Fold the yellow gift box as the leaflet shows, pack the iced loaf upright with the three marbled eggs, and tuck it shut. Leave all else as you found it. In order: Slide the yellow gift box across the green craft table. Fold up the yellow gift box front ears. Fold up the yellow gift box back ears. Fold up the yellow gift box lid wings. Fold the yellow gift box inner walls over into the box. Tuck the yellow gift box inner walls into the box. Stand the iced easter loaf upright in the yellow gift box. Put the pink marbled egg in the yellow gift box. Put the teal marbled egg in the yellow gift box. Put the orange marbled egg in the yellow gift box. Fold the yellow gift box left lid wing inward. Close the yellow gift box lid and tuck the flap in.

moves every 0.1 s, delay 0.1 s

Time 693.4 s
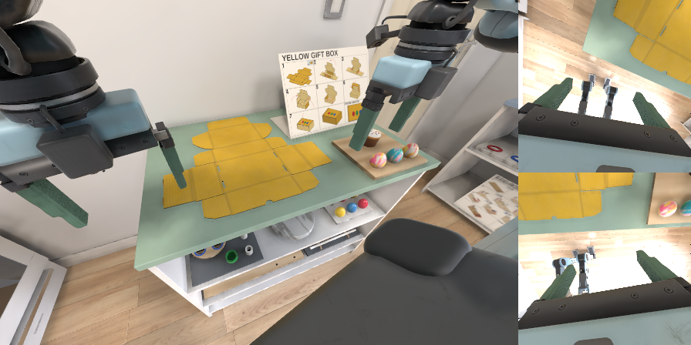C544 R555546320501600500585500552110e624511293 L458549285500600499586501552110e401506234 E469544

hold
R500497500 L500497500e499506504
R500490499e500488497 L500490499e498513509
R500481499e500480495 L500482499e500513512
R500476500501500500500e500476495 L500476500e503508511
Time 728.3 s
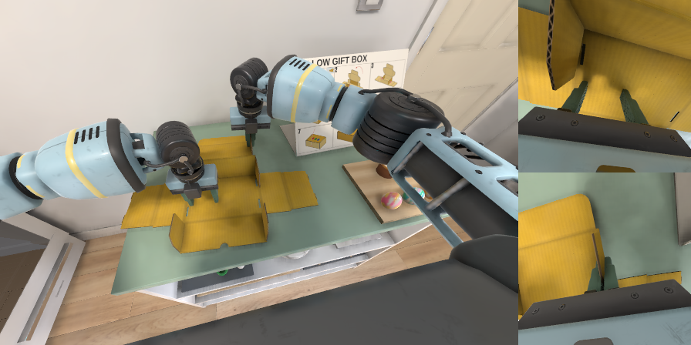C550 R492598359499600507599500514002e557545311 L460612314500600500599500515059e396548272 E488550

hold
hold
hold
hold
R500500503501500500506
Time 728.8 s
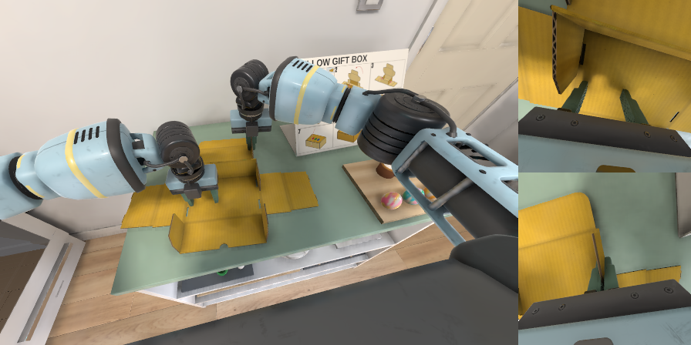C550 R492598357499600506599500514002e557545311 L460612314500600500599500515059e396548272 E488550

R500500511505501501518
R500500517507501501500
R498498514506500501513
R503482494499500501500
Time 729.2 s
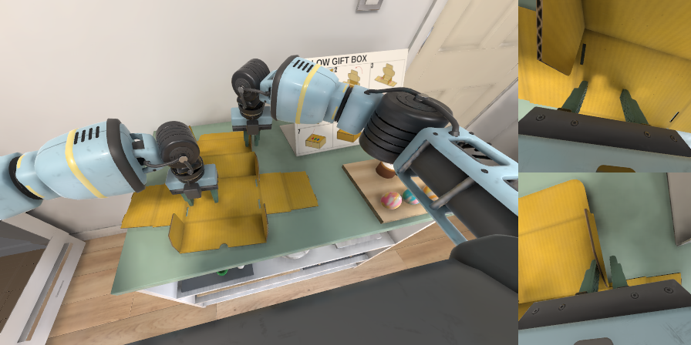C550 R492597362498599515599500513029e558544312 L460612314500600500599500515059e396548272 E488550

R510467472491500502506
R513464458490500503500
R512471452492500502500
R509484448497499501500
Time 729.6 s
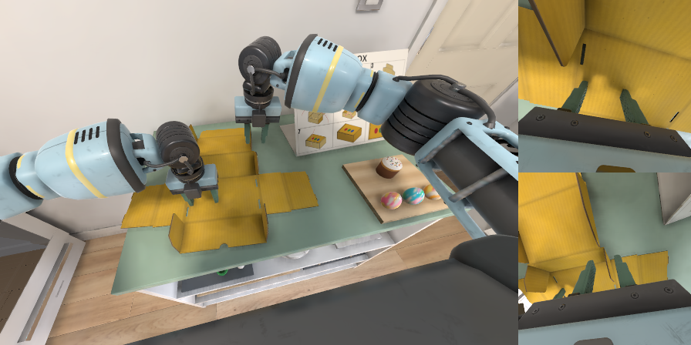C550 R497583346494600504599505513035e570539312 L460612314500600500599500515059e396549272 E488550

R507497445502500500500
R507504443505501500500
R506505443505500501500
R506506443505500501500
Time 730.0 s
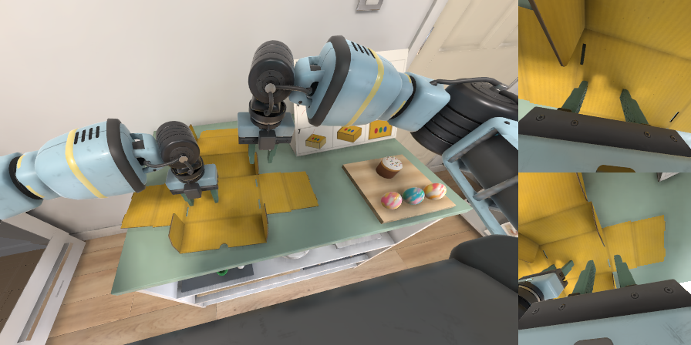C550 R501583321493599512599505513035e581540310 L460612314500600500599500515059e396549272 E488550

R505507444506500500500
R504513446506500499500
R503521449506500497497
R501530463505501497500
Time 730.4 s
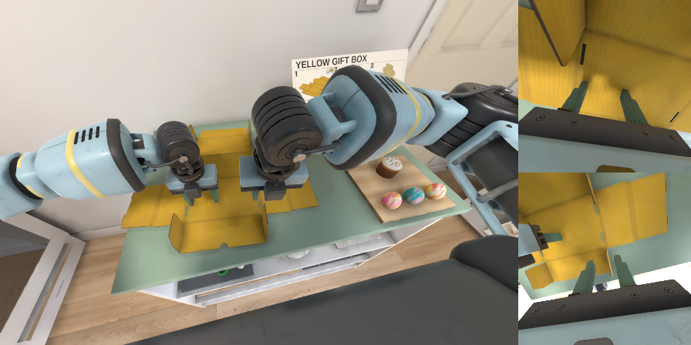C550 R503588297494597522599503513032e579542310 L460612315500600500599500515059e396549272 E488550

R499536478504501497497
R499532489
R499522497500499499497
R500511501
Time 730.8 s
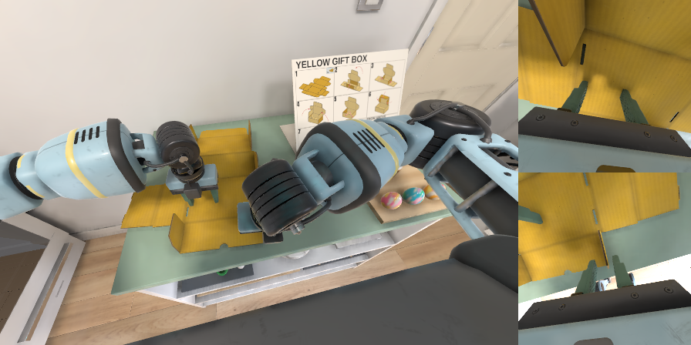C550 R503600291497596526599500513026e574549311 L460612314500600500599500515059e396548272 E488550

R500504502499500500497
hold
R499500501500500500497
hold
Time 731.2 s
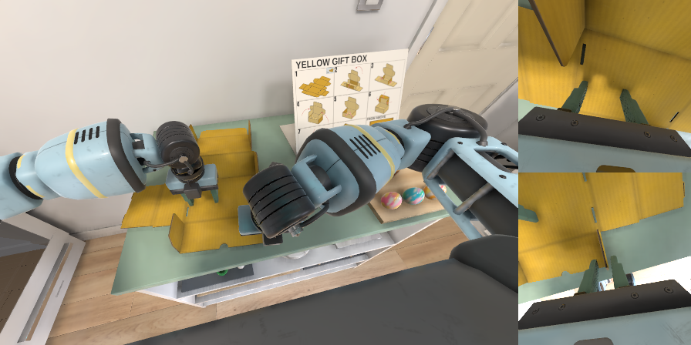C550 R503601291497597526599500513020e575549311 L460612314500600500599500515059e396548272 E488550

R499501501500500500497
hold
R500501502500500500497
hold
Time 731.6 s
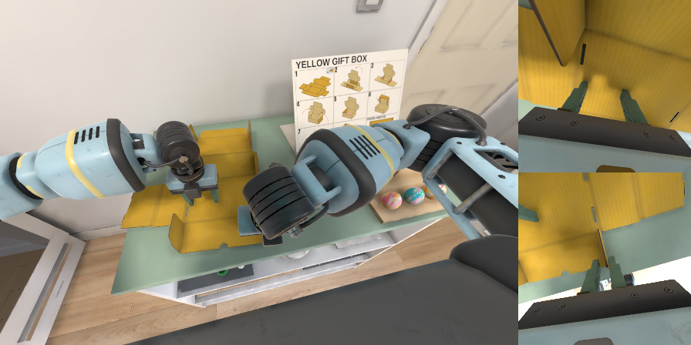C550 R503601291496596526599500513014e575549311 L460612314500600500599500515059e396548272 E488550

R499500501500500500497
R499500501
R499501501499500500497
hold
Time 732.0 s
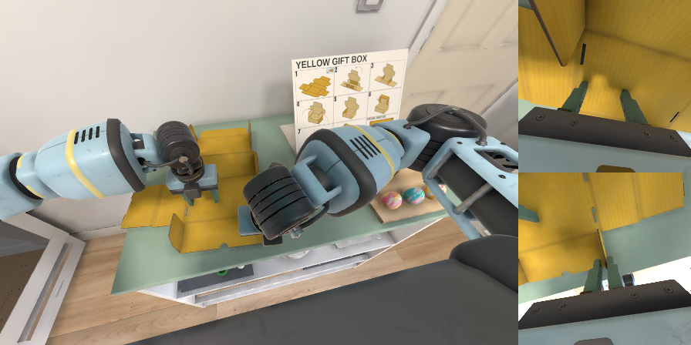C550 R503601291496597526599500513006e575549311 L460612314500600500599500515059e396548272 E488550

R500501501500500500497
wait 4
R499500502
R498500502
R498501503
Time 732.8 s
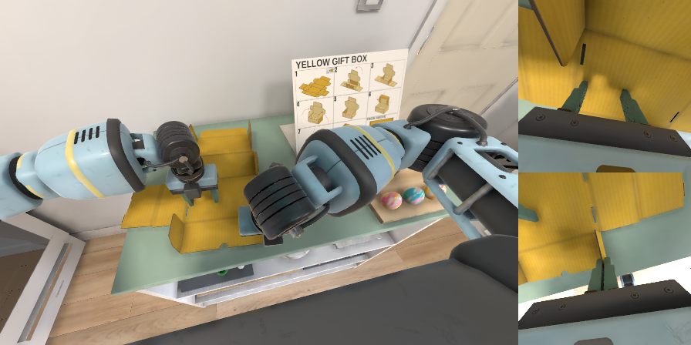C550 R503601291497597526599500513002e575549311 L460612314500600500599500515059e396548272 E488550

hold
hold
R497497507497501500500
R497493512493501500500
R496490517491500501500
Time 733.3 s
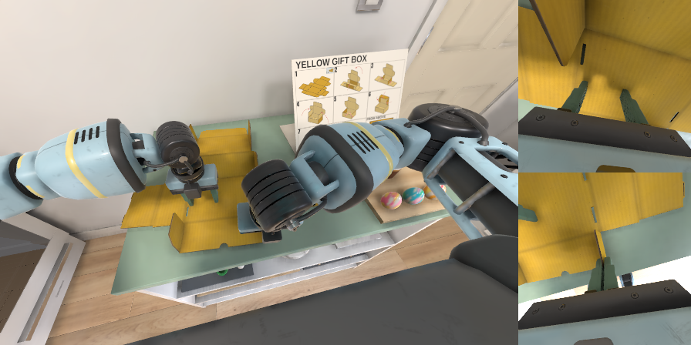C550 R503600293498598520599499513002e576549311 L460612315500600501599500516059e396548272 E488550

R495488521491501502506
R494489525491501502500
R493492527490501502506
R493497529490502502500e503497500
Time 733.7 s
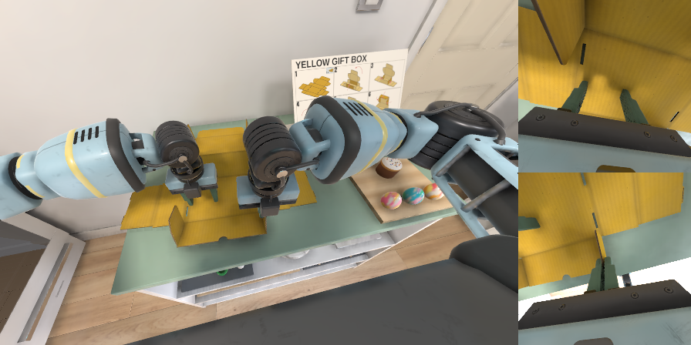C550 R502596300499600502599500514003e579548310 L460612315500600501598500517059e395549272 E488550

R493502529489501502506e500501500
R493507529489501502500
R493511527489501502500
R493516524489501501500
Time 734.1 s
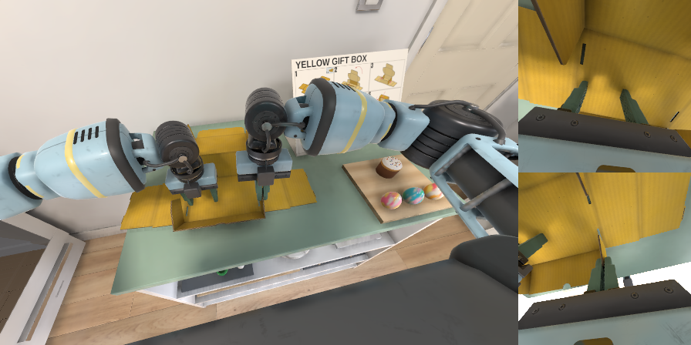C550 R500596311500599483599502514003e577548311 L460612315500600501598500517059e395549272 E488550

R494520522489501501500
R495522518489501502500
R496523514490501502500
R497518507495501501506
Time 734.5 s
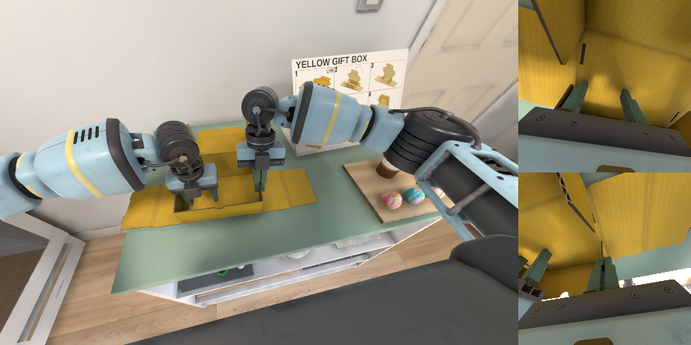C550 R499601318500594466599504513004e572553311 L460612315500600501598500517059e396548272 E488550

R498513502
hold
hold
hold
hold
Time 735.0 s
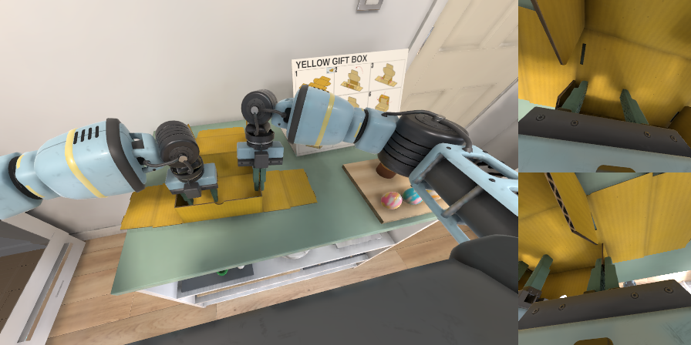C550 R499602319500594465599504513004e571553311 L460612315500600501598500517059e396548272 E488550

R498502497504499501500
R498495494509498501510
R500490487512499502506
R502488483512500502520
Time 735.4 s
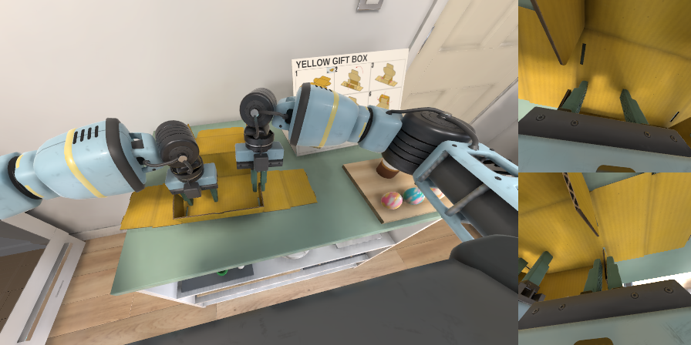C550 R499600316500597477599504516013e574551310 L460612315500600501598500517059e396548272 E488550

R502490483511500501500
R502489485509501501530
R502475489506501501500
R501461493504500500500
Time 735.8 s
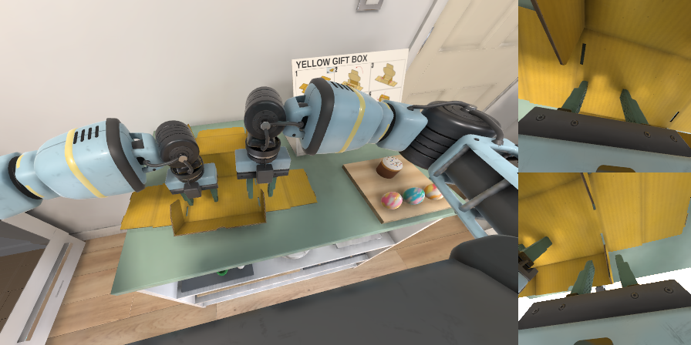C550 R500592309498600491599503515040e578546310 L460612315500600501598500517059e396548272 E488550

R500472497502500500500 L499510498499501500500
R502491501501500500510 L500507498499502500500
R515500509 L505507499
R529501515501500500509e530498493 L510507500
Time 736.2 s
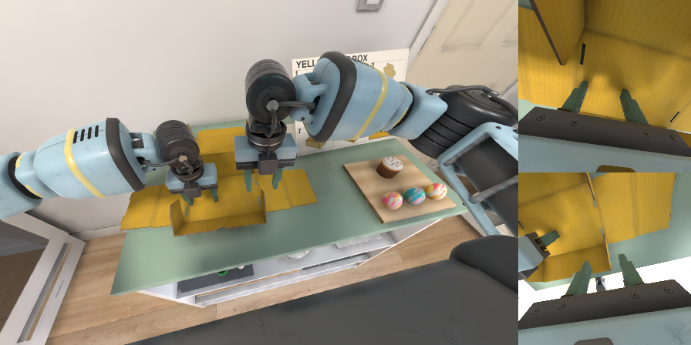C550 R503585310498600494599503516050e581542310 L461612315500600500599500517060e397548272 E488550

R536502517501500501500e534498491 L515507501
R537502518501500501510 L517507501e512501507
R536502518501500501500 L516507501
R535500518502500501509 L515507502
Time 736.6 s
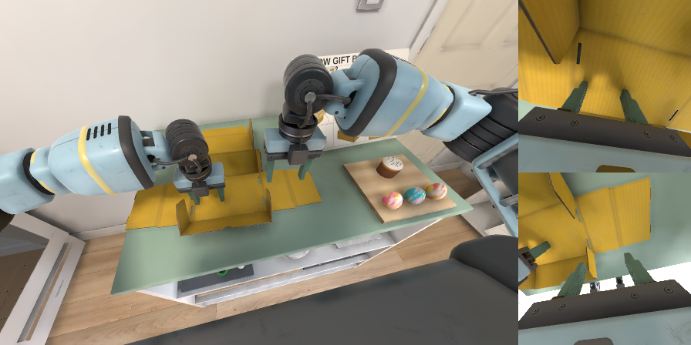C550 R519585317496600496599504516069e596542305 L466612315500600500599500516059e401548274 E488550

R536502518502500501500 L515507502
R537501519502500501510 L516507502
R537501518 L516507502
R533501517501500500500 L515507502
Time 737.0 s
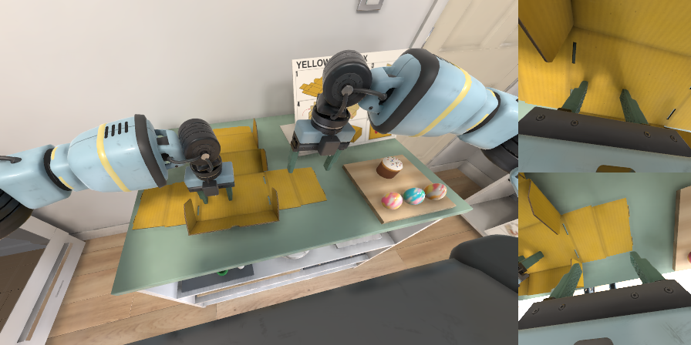C550 R535585325495600498599505516088e609542298 L472612316500600500599500516059e405548277 E488550

R520501511501500500500 L510507501
R507501504
hold
hold
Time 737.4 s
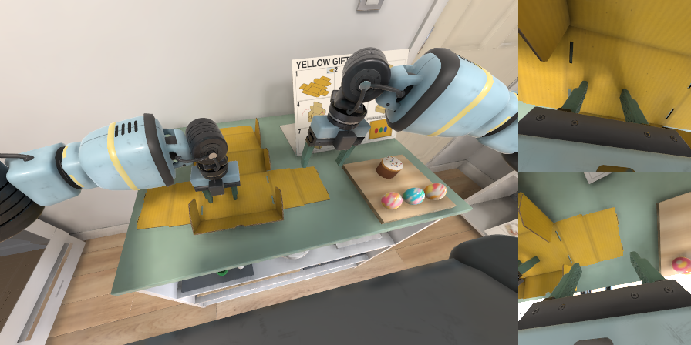C550 R540585328495600499599505516088e613543296 L474612316500600500599500516059e407548278 E488550

hold
hold
hold
R501501501
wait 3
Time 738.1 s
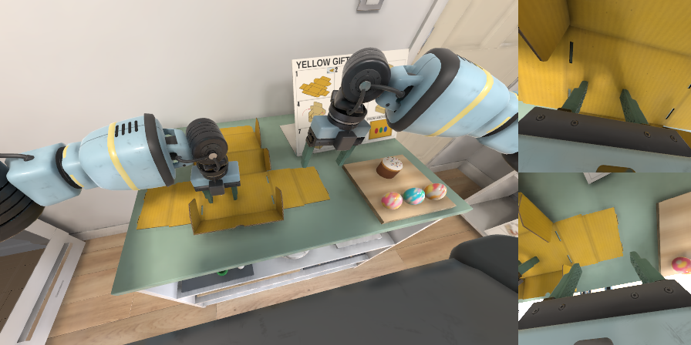C550 R540585328495600499599505516088e613543296 L474612317500600500599500516059e407548278 E488550

L506507501
L509507502500501500500
L511507502500502500500
L511507502
L508507501
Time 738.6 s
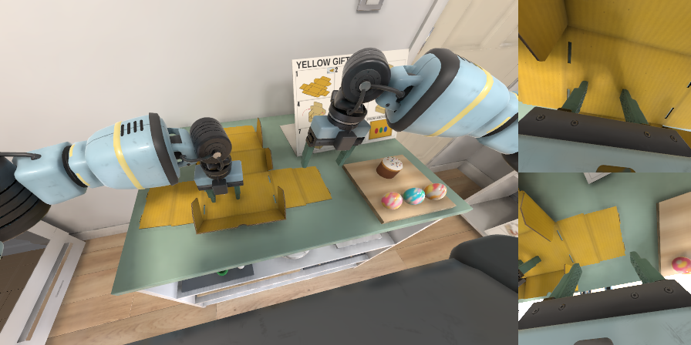C550 R540586328495600499599505516088e613543296 L477612317500600500599500514059e410549279 E488550

R501502501 L504503501
R502511502 L502484500
R504520503500500501500 L498462500500500500508
R505523503 L482457499500500499500
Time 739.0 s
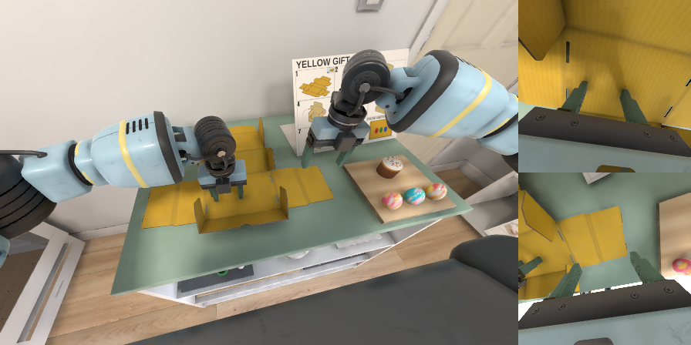C550 R540589328495600499599505516088e613545295 L478607317500600500599500514060e410544279 E488550

R504524503500500501500 L466466497500500498516
R503524504 L454478496500499498500
R503523504500500501500e503506497 L449486496500499498509
R503522503e503506497 L449490495500499498500
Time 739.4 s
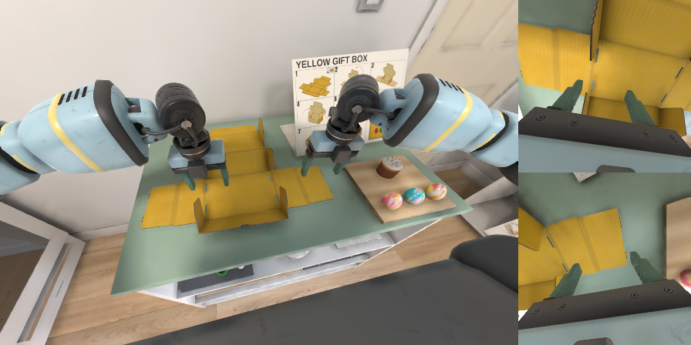C550 R542599330493600499599507516088e615548294 L462593316502600500599497515083e394540271 E488550

R503519502e502506498 L449494495500499498503
R503516501 L451508495
R502513501 L454521494500500499500e471508471
R501511501 L459530494500500498500
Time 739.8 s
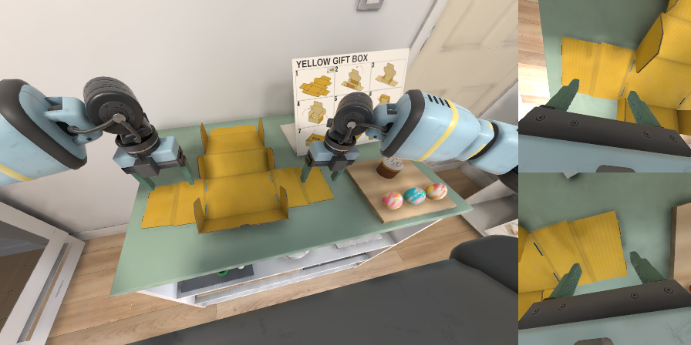C550 R543607330493600499598507516088e615550293 L440594314505600501599495516088e379541258 E488550

R500510501 L464534494
R500509500 L476533495
R500506500 L487526498501500500500
R500505500 L494519500
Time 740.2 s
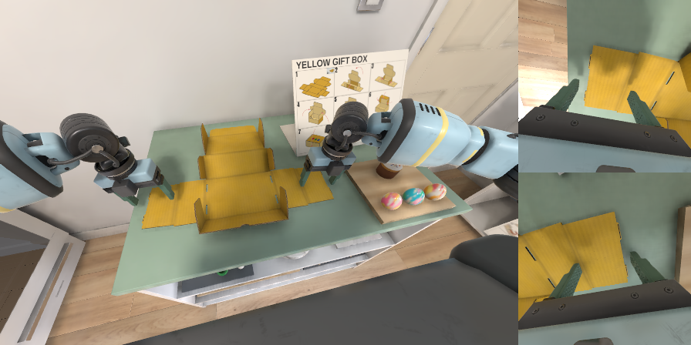C550 R544611331493600499598507516088e615552293 L427608312508600501598492516088e374548251 E488550

R500504500 L498513500500500500500
L500507500
hold
hold
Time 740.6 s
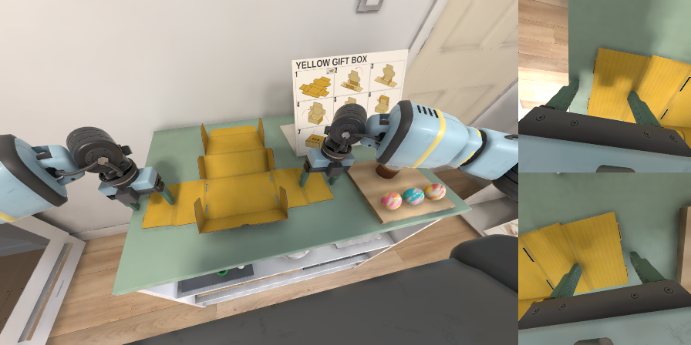C550 R543612331493600499598507516088e615553293 L426612312507600502598493516088e374549251 E488550

R497503502500499501500 L507502500500499499500
R494502504500498501500 L513501499500498499500
R491501504 L515501500
R490501502500499502500 L511501501
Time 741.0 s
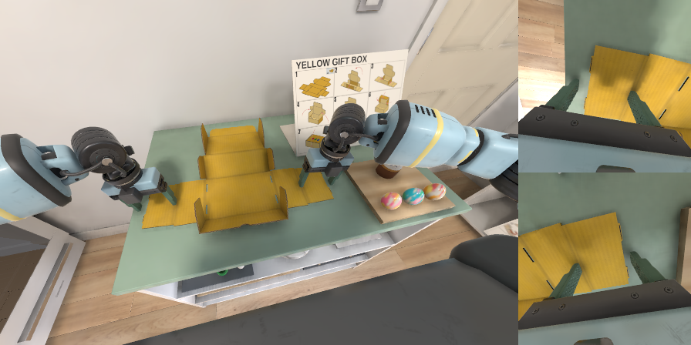C550 R542612331494600499598506517088e613553295 L429612311506600501598494517089e375549252 E488550

R491501500 L509501501
R492501499 L508501501
L506501501
hold
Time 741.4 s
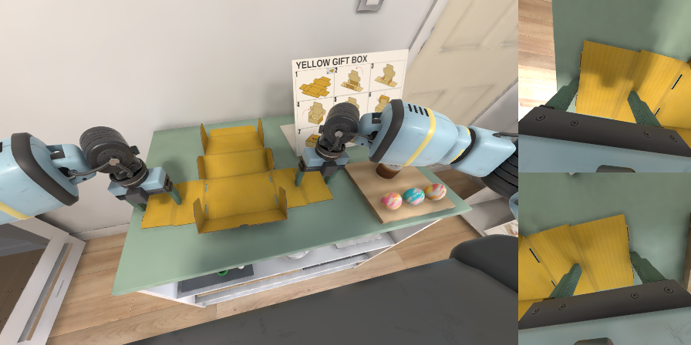C550 R540612332494600499598506517089e612553295 L431612312506600501598494518090e376549254 E488550

R496501499
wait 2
R495500499 L506499501
R494497499 L507497501
R493493499 L508492501
R492488498 L508487501
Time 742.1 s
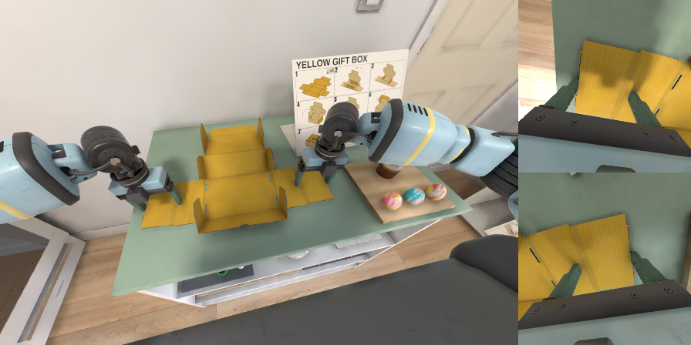C550 R540611331494600499598506517090e612552295 L431611312505600501598495518090e376549254 E488550

R491483497 L510483502
R488480497 L512481502
R485479497499499505500 L516479502501500495500e502490504
R481478497498500508500 L520478503501500492500
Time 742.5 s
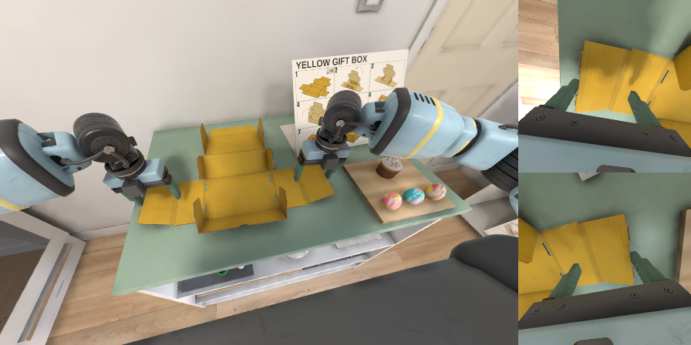C550 R538602331493600499598507517090e611550297 L433602312506600501598494518090e377545255 E488550

R478479496498500512500 L523479504502501488500
R475481496498499516500 L525481504503501484500
R474487495497499517500 L526487504503500482500
R474492496497500518500 L527492505503500482500
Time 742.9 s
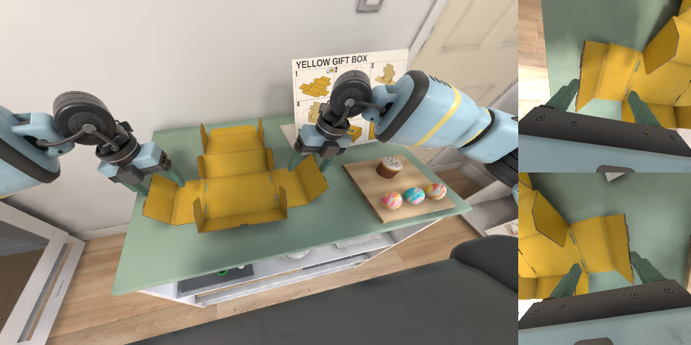C550 R529592330477597496596524517089e611549297 L442592314523597505596476517089e376543255 E488550

R474497496497500517500 L526498505503500483500
R475502496496500517500 L526503505503500483500
R477507497496500517500e505512495 L523508505503501482500
R480512497497500517500e507513493 L520513504502501483500
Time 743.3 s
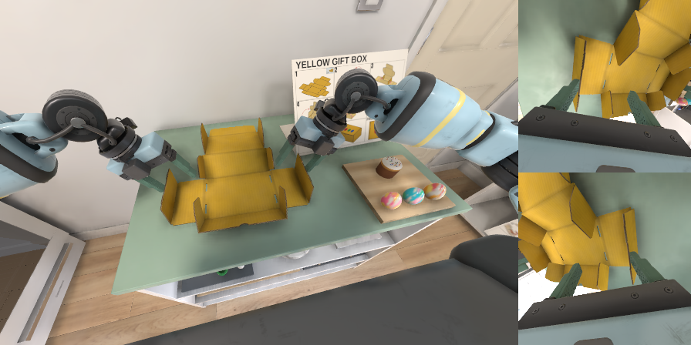C550 R519589328455589492588545516087e611551296 L452588316545589509588454515087e375547254 E488550

R483516498497500516500 L516517504502500484500
R483510499498500517500 L517511505504500483500
R487509498498500516500 L514510502504500484500
R490511498498500514500 L511511501503500486500
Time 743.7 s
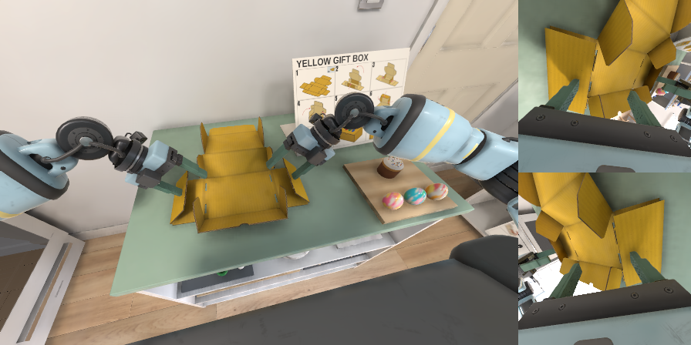C550 R513594326436576489575565514088e614558292 L459594316564576512575435513089e375557250 E488550

R495508500499500509500 L506507502502500492500
hold
L501500500500500499500
hold
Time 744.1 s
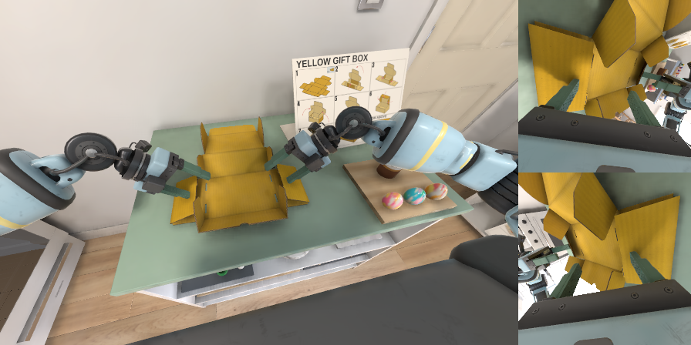C550 R511596326430571488570571513088e615561291 L460596317569571513570430512089e374560248 E488550

L500501500
hold
R504497500500500492500 L495496499498500507500e500487505
R512490503502500480500 L486490499496500519500e503471513
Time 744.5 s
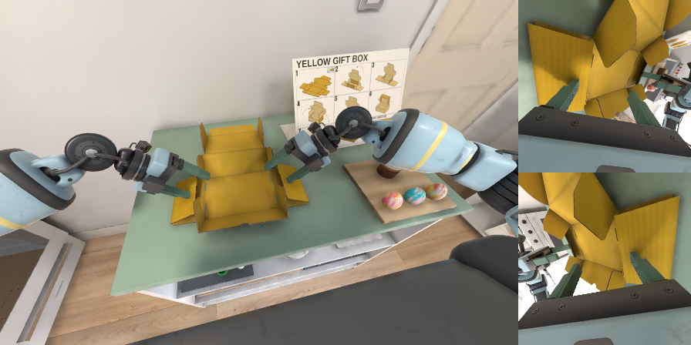C550 R512596326434574488573567513088e614559292 L459596316566574512573433513088e374558249 E488550

R518490505505500473500 L481490498495500528500
R518497504505500471500 L482496498495499530500
R516510503504500470500 L484508498495499529500
R515521503505500471500 L485520498494500528500
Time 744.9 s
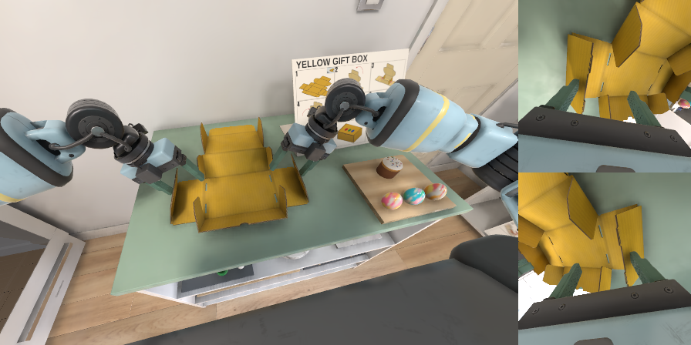C550 R520595328471596495594529517088e606550299 L451595316529596506594471517088e380545258 E488550

R511530502504500478500 L489530498495500522500
R507536501502500486500 L494535499498500514500
R503533500501500493500 L497532499499500507500
R500523500 L500523500
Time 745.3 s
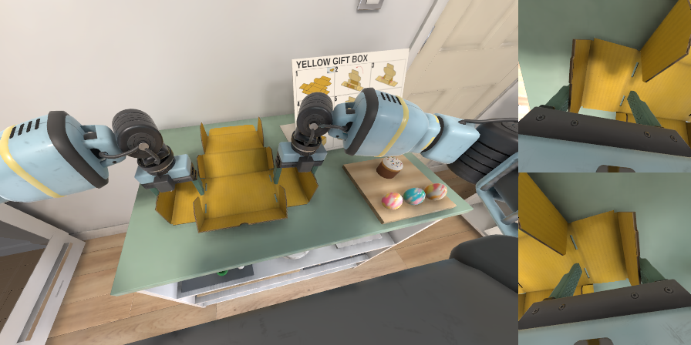C550 R523609329495600499598506518088e599553302 L448608315505600501598495518088e386547264 E488550

R497513500 L503513500
R494505498 L506505501
R491501498 L508501502
R490501498 L509501502e505496505
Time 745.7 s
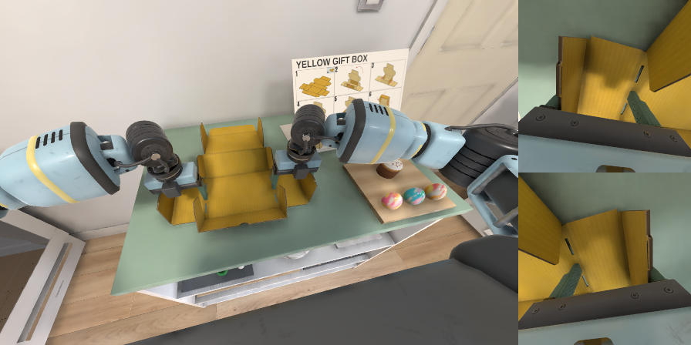C550 R522612329496600499598504517089e597554303 L449612316504600501598496518090e388549265 E488550

R490501498e494498503 L510501501e505497505
L509500501
hold
hold
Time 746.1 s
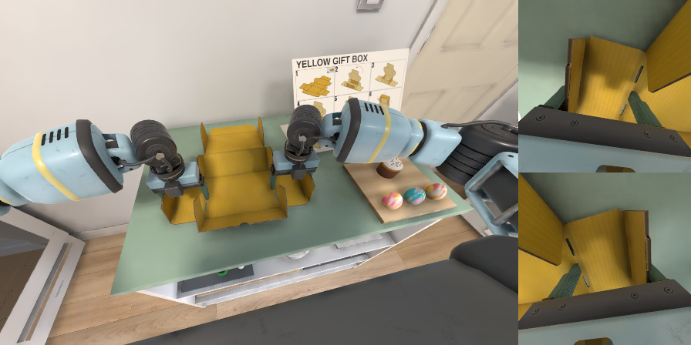C550 R521612329498600500598502517091e596553304 L450612316503600501598497518091e389548266 E488550

hold
hold
hold
R490493498 L510493501501501496500
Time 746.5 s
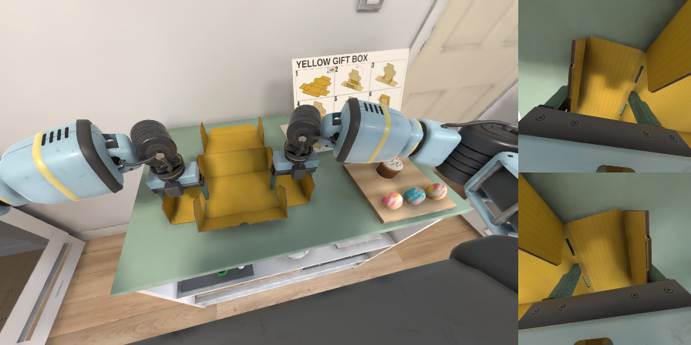C550 R521612329498600500598502517091e596553304 L450612316502600501598498518091e389548266 E488550

R489485498499499506500 L511485501501501495500
R488480497499499508500 L512480501501500493500
R488479497499500509500 L513479501501500492500
R486476497498500513500 L515477502503501487500
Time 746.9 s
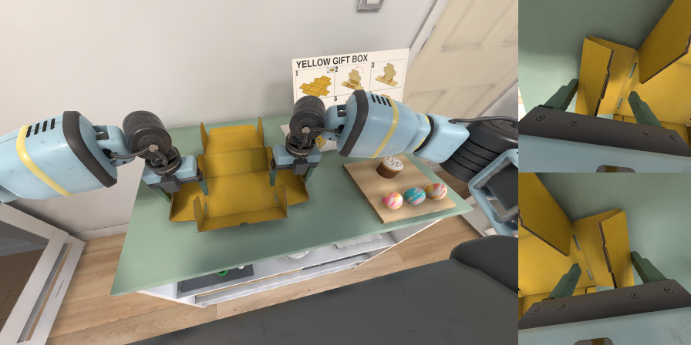C550 R520604329493600499598507518090e598551304 L451604316507600501598493519091e387545266 E488550

R484473497497500518500 L517475502504501482500
R481473496496500521500 L519474503504500479500
R479475496496500523500 L521475503504500477500
R478477496496500525500 L523478503504501475500
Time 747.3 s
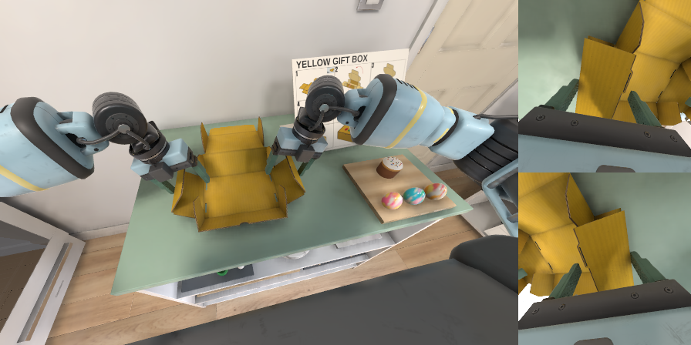C550 R514592328468595495593533517089e603550301 L457592317532595506593468517089e382545261 E488550

R477479496495500526500 L524481504505501474500
R478484496495500525500 L523485504505500475500
R481488497496500523500 L520490504504500477500
R488494499498500514500 L513496502502500485500
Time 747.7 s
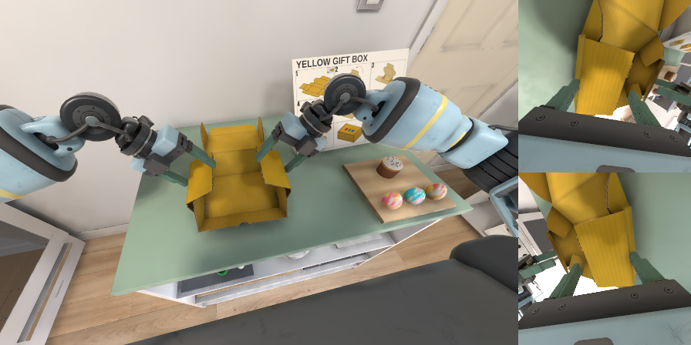C550 R506584326438578489576563514088e608556297 L465584318562578511577437514088e379552256 E488550

hold
hold
hold
hold
R505497502499500505512 L496499500501500496512
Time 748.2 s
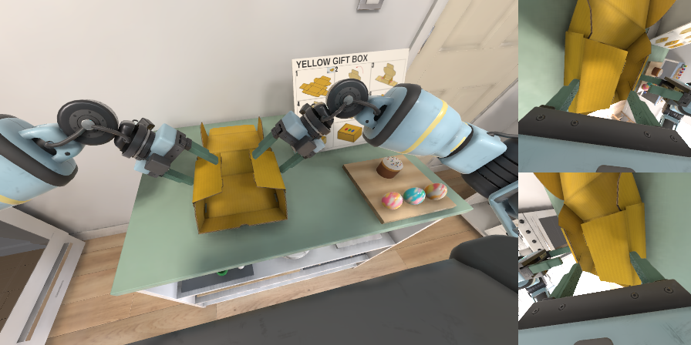C550 R504584326435575488574566513088e608557297 L466583319565575512574434514088e378553255 E488550

R512493504499500508500e514501490 L489496500502500492500
R519496505499500506500e517499488 L481499498501500494500
R524500505500500502500e516499488 L476500496500499498500
R530494504501500498500e517492488 L468491495497494503500
